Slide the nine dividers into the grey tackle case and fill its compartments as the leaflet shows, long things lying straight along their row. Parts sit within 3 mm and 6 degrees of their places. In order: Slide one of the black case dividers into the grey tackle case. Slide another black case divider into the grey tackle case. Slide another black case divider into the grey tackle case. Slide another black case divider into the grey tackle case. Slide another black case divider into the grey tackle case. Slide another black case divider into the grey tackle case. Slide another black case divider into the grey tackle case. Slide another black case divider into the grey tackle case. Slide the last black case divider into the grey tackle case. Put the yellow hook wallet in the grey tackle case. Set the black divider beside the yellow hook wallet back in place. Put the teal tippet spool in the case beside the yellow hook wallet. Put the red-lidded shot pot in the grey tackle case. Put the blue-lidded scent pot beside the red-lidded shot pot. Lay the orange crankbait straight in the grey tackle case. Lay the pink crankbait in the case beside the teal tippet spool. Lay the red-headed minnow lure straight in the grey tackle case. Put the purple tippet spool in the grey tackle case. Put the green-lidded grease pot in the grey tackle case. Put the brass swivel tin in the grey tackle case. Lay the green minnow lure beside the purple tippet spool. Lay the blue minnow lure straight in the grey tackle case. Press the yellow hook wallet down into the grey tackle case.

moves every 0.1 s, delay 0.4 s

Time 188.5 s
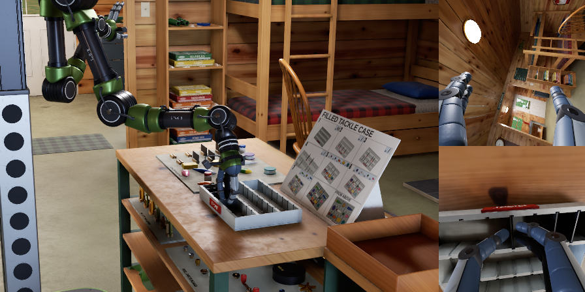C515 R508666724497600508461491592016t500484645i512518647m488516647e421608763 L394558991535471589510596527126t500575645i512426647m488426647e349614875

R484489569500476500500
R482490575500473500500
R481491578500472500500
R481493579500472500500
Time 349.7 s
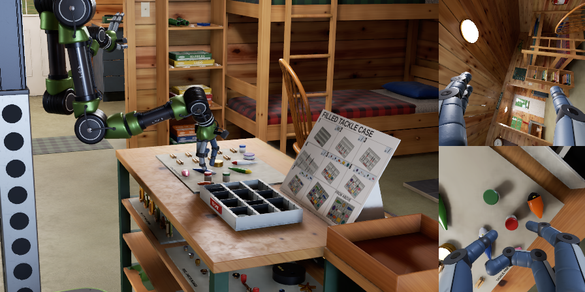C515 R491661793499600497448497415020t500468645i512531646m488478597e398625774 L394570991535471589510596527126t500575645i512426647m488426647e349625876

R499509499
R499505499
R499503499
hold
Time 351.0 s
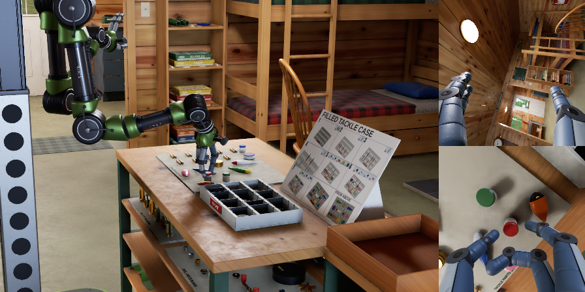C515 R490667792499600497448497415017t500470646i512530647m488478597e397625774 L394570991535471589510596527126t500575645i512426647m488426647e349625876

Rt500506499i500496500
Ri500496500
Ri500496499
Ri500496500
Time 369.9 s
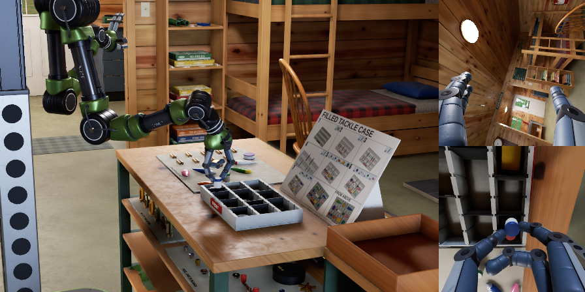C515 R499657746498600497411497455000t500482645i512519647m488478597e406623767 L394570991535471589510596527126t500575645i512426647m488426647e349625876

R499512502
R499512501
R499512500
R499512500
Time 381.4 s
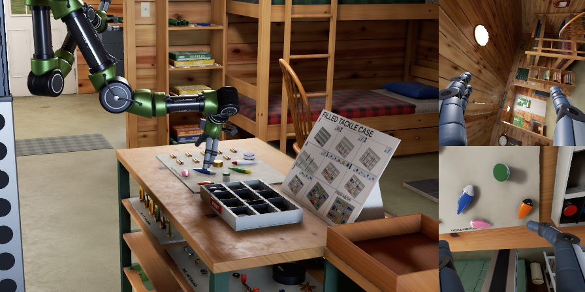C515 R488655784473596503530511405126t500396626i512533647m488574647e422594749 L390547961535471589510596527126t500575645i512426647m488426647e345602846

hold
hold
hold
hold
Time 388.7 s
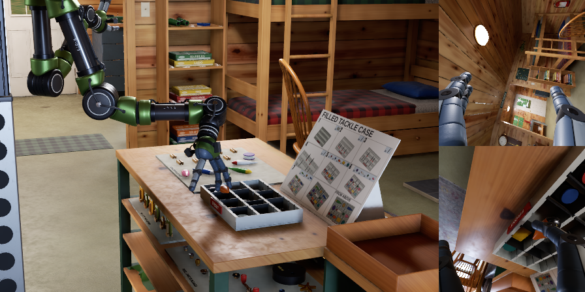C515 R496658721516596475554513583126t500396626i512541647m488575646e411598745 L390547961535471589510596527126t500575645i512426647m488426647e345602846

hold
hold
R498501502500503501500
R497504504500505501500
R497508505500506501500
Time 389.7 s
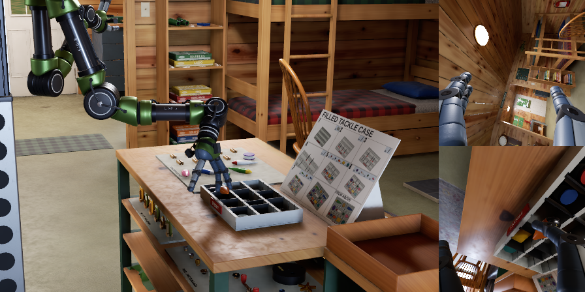C515 R496659722515596474558513581126t500396626i512541647m488575646e412598745 L390547961535471589510596527126t500575645i512426647m488426647e345602846

R499509499
R499510499
R499512499
R499512500
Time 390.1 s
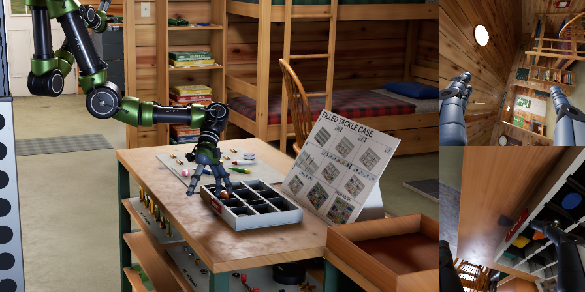C515 R496663723514596474560513579126t500396626i512541647m488575646e414598745 L390547961535471589510596527126t500575645i512426647m488426647e345602846

R499511500
R500509500
hold
hold
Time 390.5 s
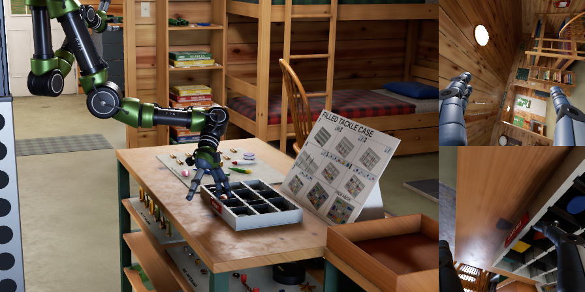C515 R496667723514596474560513579126t500396626i512541647m488575646e414597745 L390547961535471589510596527126t500575645i512426647m488426647e345602846

hold
hold
Ri500498499m500504498
Rm500506497
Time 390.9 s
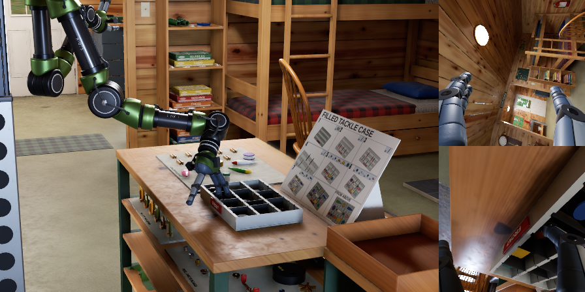C515 R496670723514596474560513579126t500396626i512541647m488575646e415597745 L390547961535471589510596527126t500575645i512426647m488426647e345602846

Rm500507497
R499500500i500498499
hold
Ri500497500
Ri500496500m500507497
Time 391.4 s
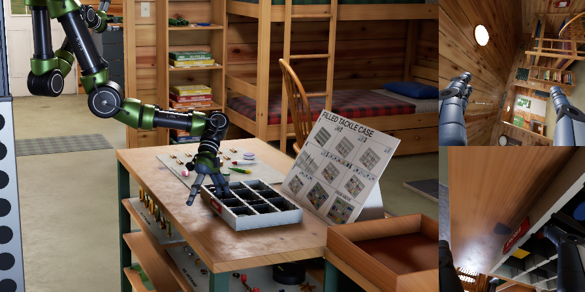C515 R496670723514596474560513579126t500396626i512540647m488575646e415597745 L390547961535471589510596527126t500575645i512426647m488426647e345602846

Ri500496501
Ri500496501
Rm500506497
hold
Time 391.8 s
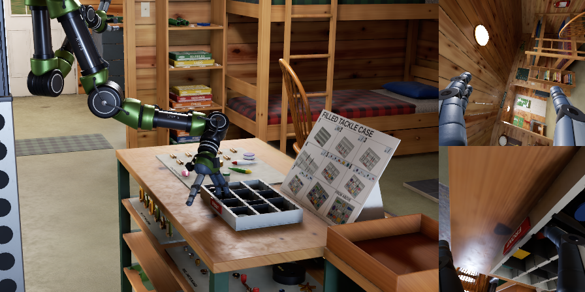C515 R496670723514596474560513579126t500396626i512540646m488576646e415597745 L390547961535471589510596527126t500575645i512426647m488426647e345602846

hold
R499499499i500500499m500502499
R499497499i500501498m500504498
R499495499m500505497
R499491500m500506497
R499486500m500507497
R499481500i500498501
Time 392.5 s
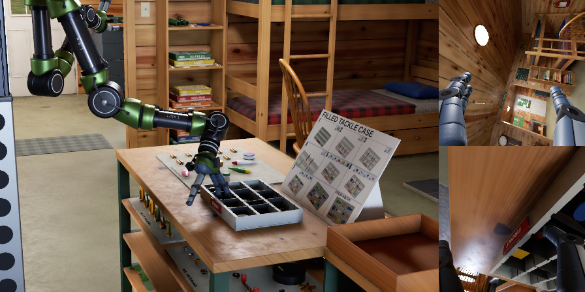C515 R496670723514596474560513579126t500396626i512539647m488575646e415597745 L390547961535471589510596527126t500575645i512426647m488426647e345602846

R499475500
R499470502501499500500
R498470511502493502500
R496472524503485504500i500499500m500497501
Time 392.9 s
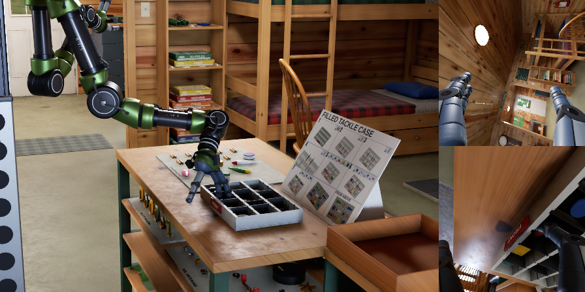C515 R495667723514596474560513579126t500396626i512541645m488577645e414597745 L390547961535471589510596527126t500575645i512426647m488426647e345602846

R493475544504472508500
R492478549504469509500m500496502
R493486536502476507500
hold
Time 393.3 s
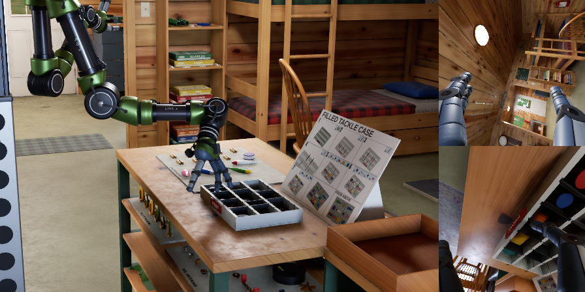C515 R495659724514596476557513581126t500396626i512539647m488582643e412598745 L390547961535471589510596527126t500575645i512426647m488426647e345602846

hold
R499500500
hold
R498497509500494502500
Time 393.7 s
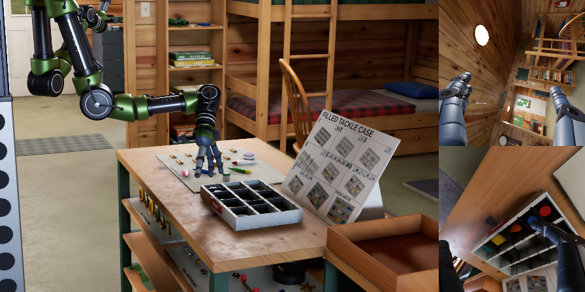C515 R493652738512598483529513595126t500396626i512539647m488577645e408599748 L389547961535471589510596527126t500575645i512426647m488426647e345602846

R494489537501477507500
R491483566501459513500
R488480584500448517500
R487483587498445517500
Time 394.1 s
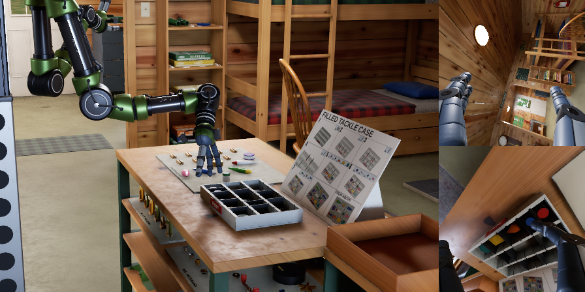C515 R493652738512598483528513595126t500396626i512539647m488577645e407599748 L390547961535471589510596527126t500575645i512426647m488426647e345602846

R487487586495446517500
R488491584493447515500
R488495582491448514500
R488499576491452511500
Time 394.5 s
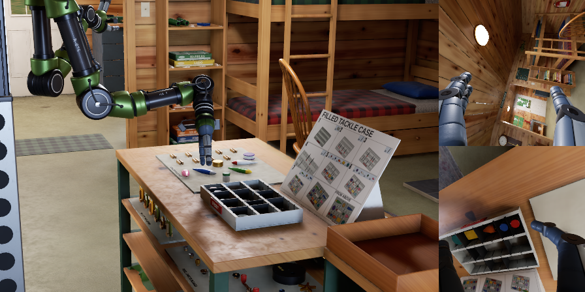C515 R491648758504599487484514598126t500396626i512539646m488577645e405600751 L389547961535471589510596527126t500575645i512426647m488426647e345602846

R490503563492460508500
R492505547494470506500
R495505528496482503500
hold
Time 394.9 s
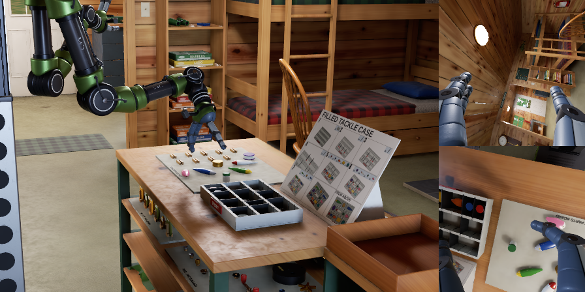C515 R487645785497598478430514570126t500396626i512539646m488577645e406598758 L390547961535471589510596527126t500575645i512426647m488426647e345602846

hold
hold
hold
hold
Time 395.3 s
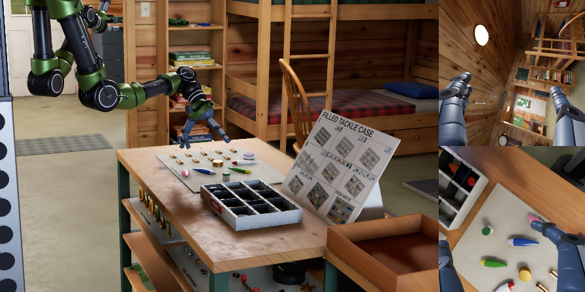C515 R485646800499595470411513543126t500396626i512539646m488577645e407597765 L389547962535471589510596527126t500575645i512426647m488426647e345602846

hold
hold
R499499498
hold
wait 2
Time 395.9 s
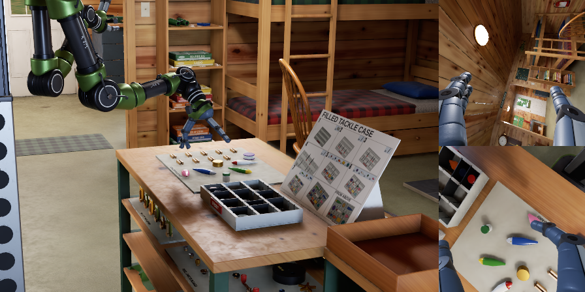C515 R485646801500595470410513542126t500396626i512539646m488577645e407597765 L389547962535471589510596527126t500575645i512426647m488426647e344602846

hold
R500503499e501503501 L499503499e500503500
R500511499e501510501 L499510499e500511500
R500520499e501519501 L499520499e500519499
R499527499e501525500 L499526498e500525499
R499528499e501527500 L499528498e500528499
R499524499e501527500 L499523498e501527502
R499515499e501518501 L499514499e501519503
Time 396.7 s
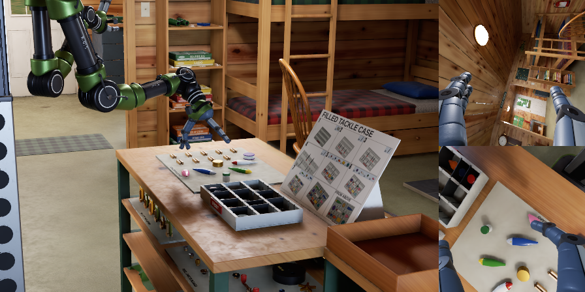C515 R485647800500595470410513542126t500396626i512539646m488577645e407598765 L389548962535471589510596527126t500575645i512426647m488426647e344603845

L499506499
hold
hold
Ri500508500m500496501
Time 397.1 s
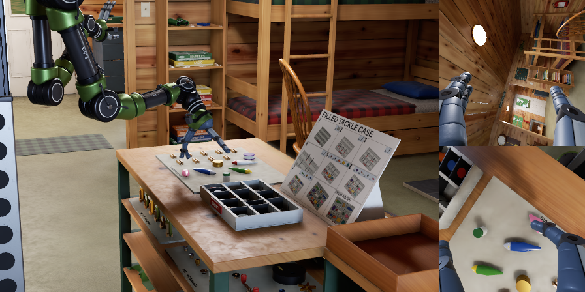C515 R485656800500595470410513542126t500396626i512539646m488577645e407606765 L390557961535471589510596527126t500575645i512426647m488426647e344611845

Ri500515500
Ri500510500m500484505
Ri500507501m500484505
Ri500504501m500484504
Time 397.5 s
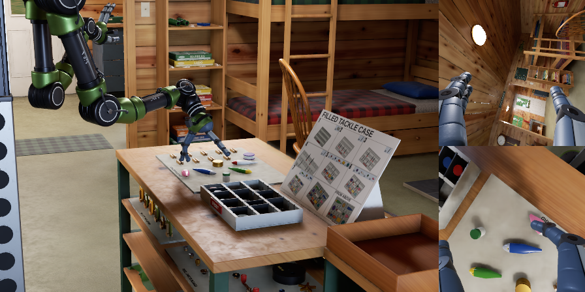C515 R485658800500595470410513542126t500396626i512539646m488577645e406609765 L389558962535471589510596527126t500575645i512426647m488426647e345614846

Ri500504501m500488502
Ri500505501m500491501
Ri500505500m500493500
Ri500505500m500494500
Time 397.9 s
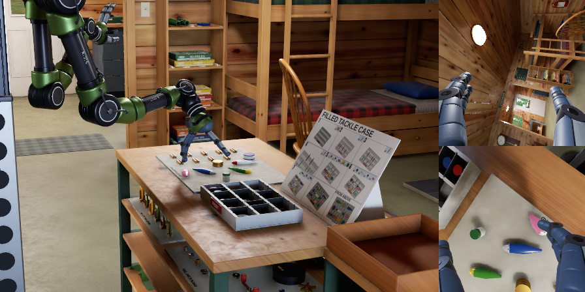C515 R485658800500595470410513542126t500396626i512551647m488565650e406609765 L390559962535471589510596527126t500575645i512426647m488426647e344614846

Ri500505500m500494499
Ri500504500m500495499
Ri500504500m500495499
Ri500504500m500495499
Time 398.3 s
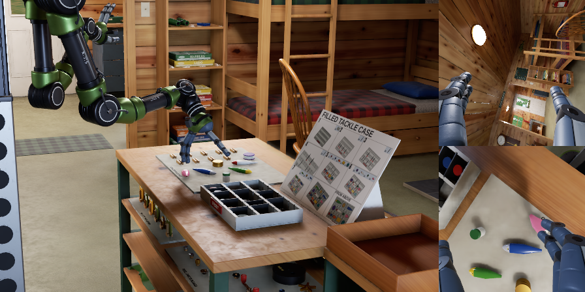C515 R485658800500595470410513542126t500396626i512558648m488551651e406609765 L389559962535471589510596527126t500575645i512426647m488426647e344614846

Ri500504500m500495499
Ri500504500m500495499
Ri500505499m500495498
Ri500505499m500495498
Ri500505499m500495498
Ri500504499m500496498
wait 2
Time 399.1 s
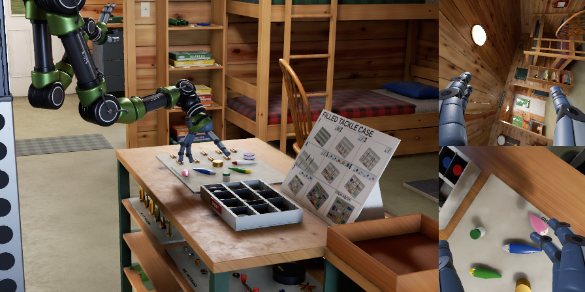C515 R485658800500595470410513542126t500396626i512570647m488537648e406609765 L389559962535471589510596527126t500575645i512426647m488426647e344614846

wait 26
Ri500502500
hold
Ri500501500
hold
hold
hold
hold
hold
hold
R500507499
R499516499
R499523498
R499524498
R499521498
R499517499
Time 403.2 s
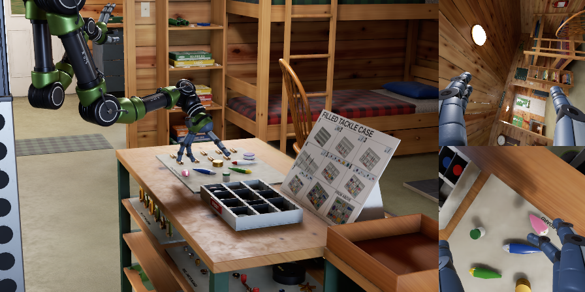C515 R485658800500595470410513542126t500396626i512575646m488533646e406609765 L389559962535471589510596527126t500575645i512426647m488426647e344614846

R500512499
R501508500
R502504500
R502502499
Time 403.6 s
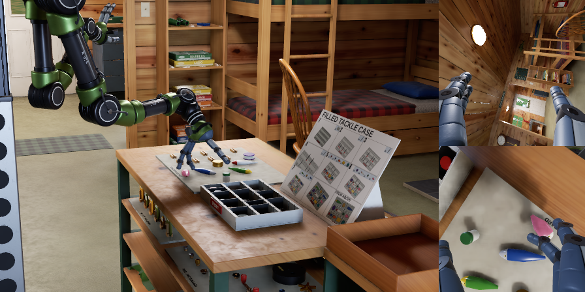C515 R485666800499595470410513542126t500396626i512575646m488533646e407609765 L390559962535471589510596527126t500575645i512426647m488426647e344614846

hold
R501500499
hold
hold
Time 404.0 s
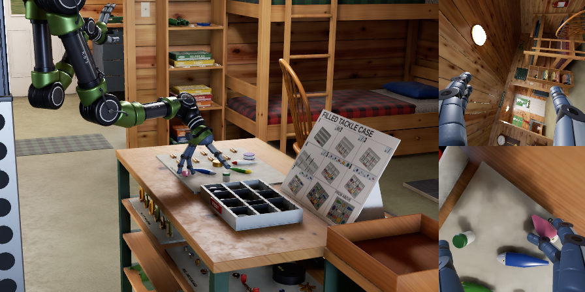C515 R485669800500595470410513542126t500396626i512575646m488533646e407608765 L389559962535471589510596527126t500575645i512426647m488426647e344614846

hold
Rm500508501
hold
Rm500508501
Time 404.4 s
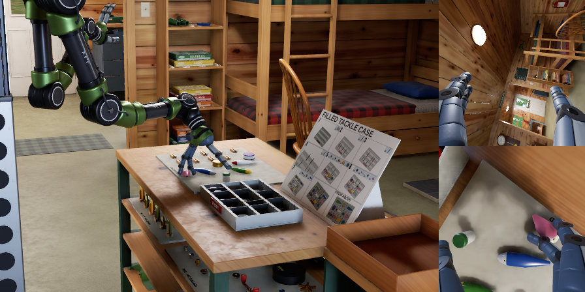C515 R486670800500595470410513542126t500396626i512575646m488533646e407608765 L389559962535471589510596527126t500575645i512426647m488426647e344614846

Rm500508500
Rm500508500
Rm500508500
Ri500499500m500508500
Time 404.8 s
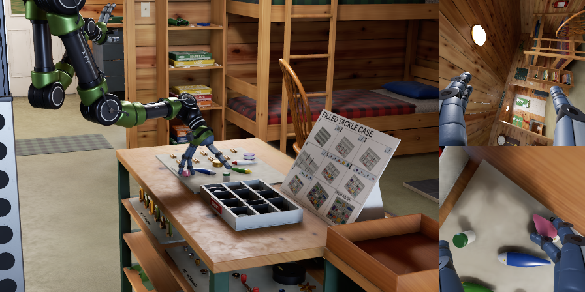C515 R486670800500595470410513542126t500396626i512576646m488538647e408608765 L389559962535471589510596527126t500575645i512426647m488426647e344614846

Rm500508500
hold
Ri500494502m500507499
hold
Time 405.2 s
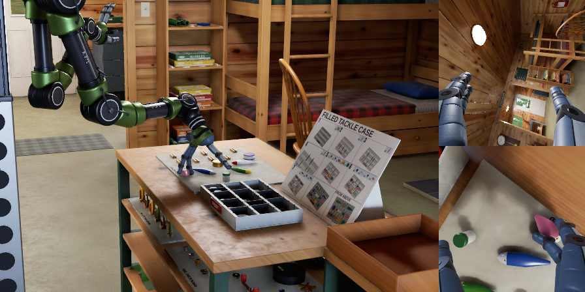C515 R486669800500596470410513542126t500396626i512578645m488542647e408608765 L389559962535471589510596527126t500575645i512426647m488426647e344614845

hold
R499497499m500505500
R499493499m500508500
R499487499
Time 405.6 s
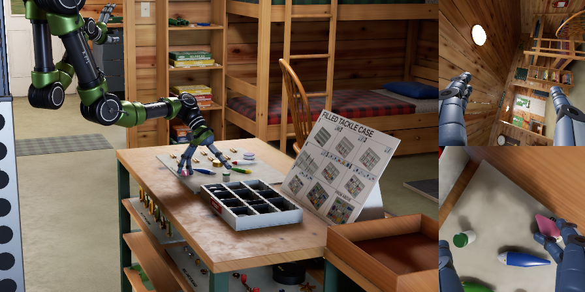C515 R486669800500596470410513542126t500396626i512579644m488544647e408608765 L389559962535471589510596527126t500575645i512426647m488426647e344614845

R499481499
R499475499
R501471498
R505475491
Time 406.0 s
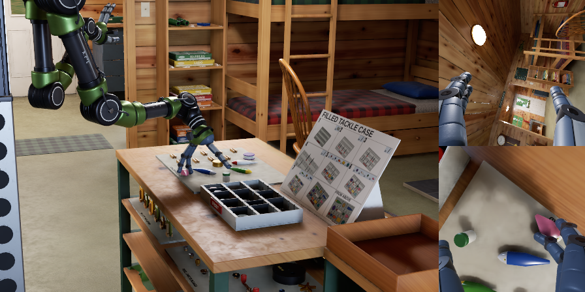C515 R486668800500596470410513542126t500396626i512578644m488545647e407608765 L390559962535471589510596527126t500575645i512426647m488426647e344614846

R511481482
R519487468500499501500
R526489458500498501500
R531490449500497500500
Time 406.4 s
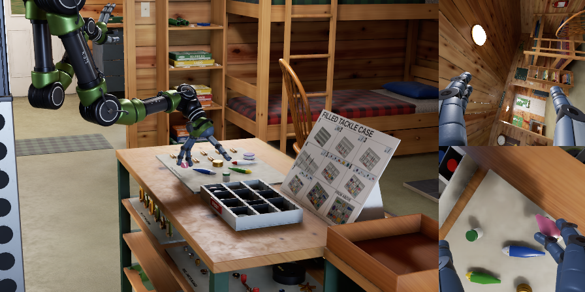C515 R485662800500596470410513542126t500396626i512578644m488545647e407608765 L389559962535471589510596527126t500575645i512426647m488426647e344614846

R534491445500497500500
R535492443500497499500
R535493442500497499500
R536493442499496499500
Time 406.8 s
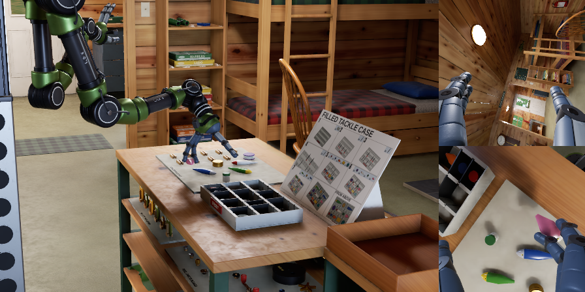C515 R492656791499596471410512541126t500396626i512578644m488545647e408609762 L389559962535471589510596527126t500575645i512426647m488426647e344614846

R536494442
R536495443499496500500
R535497443500497499500
R535498443500497499500
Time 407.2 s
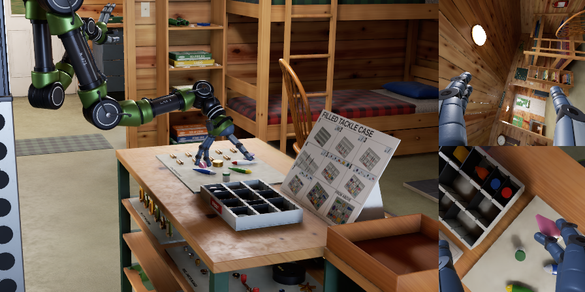C515 R503654773500596471408512538126t500396626i512578644m488545647e410609757 L390559961535471589510596527126t500575645i512426647m488426647e344614845

R535499442500497499500
R535500442500497499500
R536501443500496499500
R535503443
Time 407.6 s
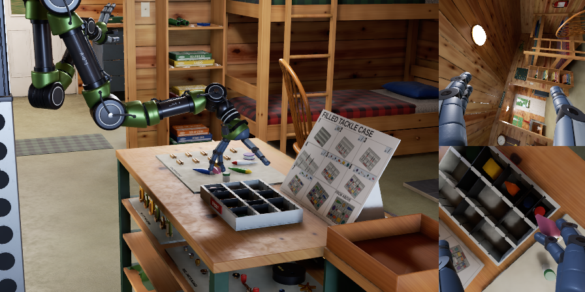C515 R514653757501596470407512535126t500396626i512578644m488545647e415608753 L390559961535471589510596527126t500575645i512426647m488426647e344614846

R535503443500496500500
R535504443
R535505443500496499500
R534506445500497499500
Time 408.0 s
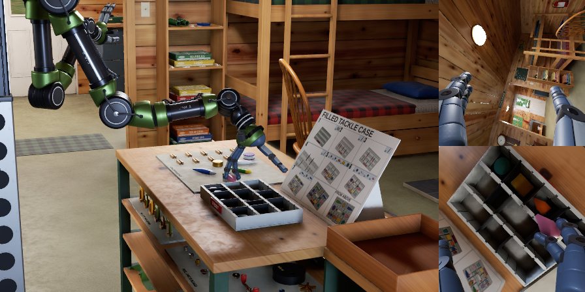C515 R527653736503596471406512531126t500396626i512578644m488545647e422606748 L390558961535471589510596527126t500575645i512426647m488426647e344614845

R532507448500497499500
R527507456500498499500
R521507466500498499500
R512504479
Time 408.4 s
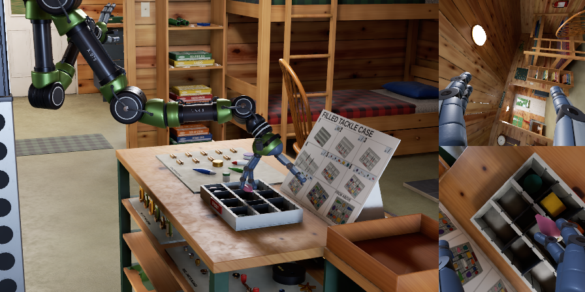C515 R539655718503596471405512528126t500396626i512578644m488545647e432600743 L390558961535471589510596527126t500575645i512426647m488426647e344614845

R505502490
hold
hold
hold
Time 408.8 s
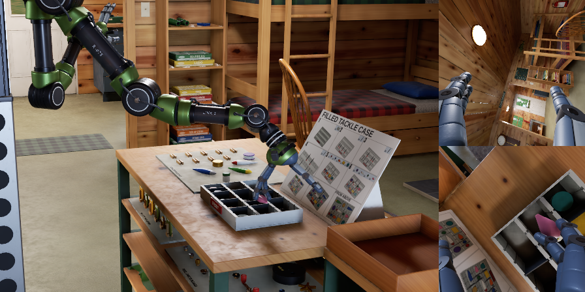C515 R547658705504596471404512526126t500396626i512578644m488545647e443593736 L390558961535471589510596527126t500575645i512426647m488426647e344614845

R499499500
hold
hold
hold
hold
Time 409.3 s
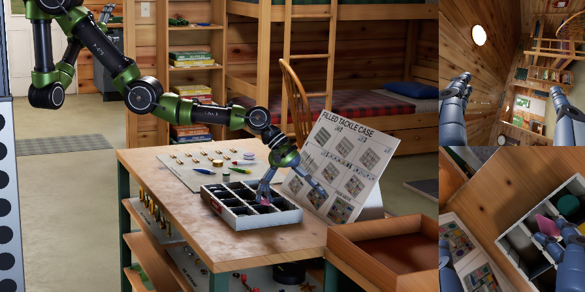C515 R548658702505596471404512525126t500396626i512578644m488545647e445591735 L390558961535471589510596527126t500575645i512426647m488426647e344614845

hold
hold
R499498501
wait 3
R498501502500498500500
R498503503500497500500
R498507503500496500500
R498510502
R498512501
R498512501
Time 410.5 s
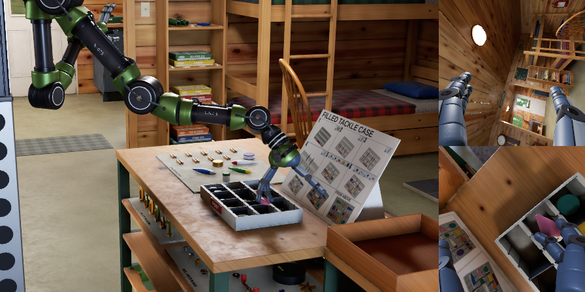C515 R549658702505596471404512525126t500396626i512578644m488545647e445591735 L390558961535471589510596527126t500575645i512426647m488426647e344614845

R499509501
R499508500
R499508500
R498510500
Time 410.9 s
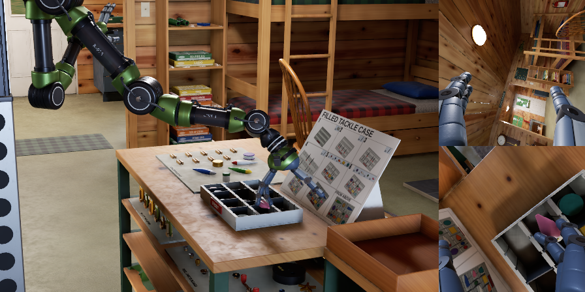C515 R548661703506596471403512521126t500396626i512578644m488545647e444592735 L390558961535471589510596527126t500575645i512426647m488426647e344614845

R498512500
R499512500
R499511500
R499508500
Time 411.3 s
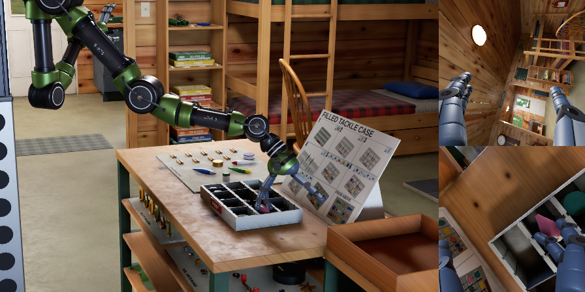C515 R548665703506596471403512521126t500396626i512578644m488545647e445591735 L390558961535471589510596527126t500575645i512426647m488426647e344614845

hold
hold
hold
hold
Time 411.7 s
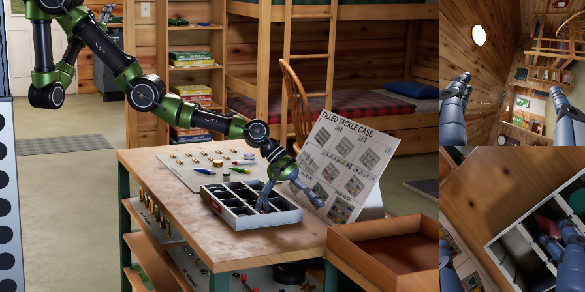C515 R548669703506596471403512521126t500396626i512578644m488545647e447589734 L390558961535471589510596527126t500575645i512426647m488426647e344614845

Ri500504498m500498499
Ri500506497
Ri500507497m500499499
hold
R498499500i500507497m500499500
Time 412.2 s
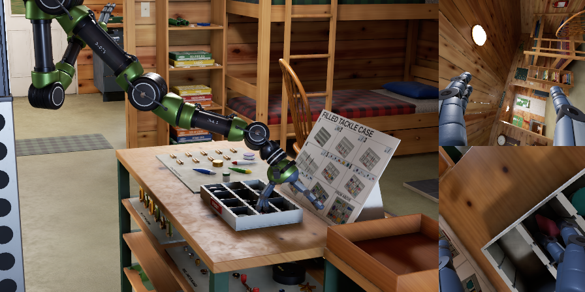C515 R548670703506596471403512521126t500396626i512578644m488545647e448589734 L390558961535471589510596527126t500575645i512426647m488426647e344614845

Ri500505497
Ri500503498m500498501
Rm500497501
Ri500503498
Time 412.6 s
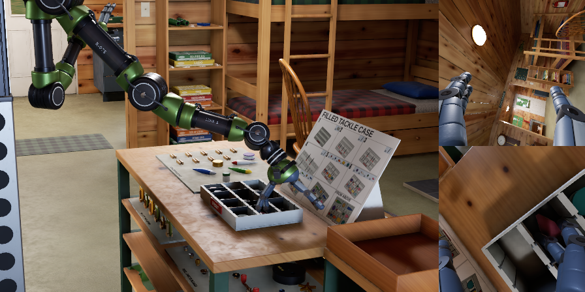C515 R549670703506596471403512521126t500396626i512580644m488545646e448589734 L390558961535471589510596527126t500575645i512426647m488426647e344614845

hold
hold
Rm500498499
hold
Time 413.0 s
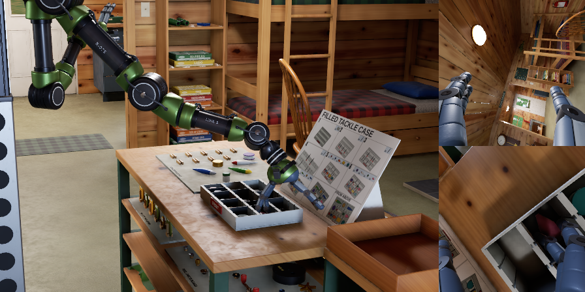C515 R548670703506596471403512521126t500396626i512580644m488544647e448589734 L390558961535471589510596527126t500575645i512426647m488426647e344614845

hold
Ri500504498m500497499
Rm500497500
Rm500496500
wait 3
Rm500499501
Ri500506497
Ri500507496m500498501
Rm500497501
Ri500507496m500496500
Rm500495500
hold
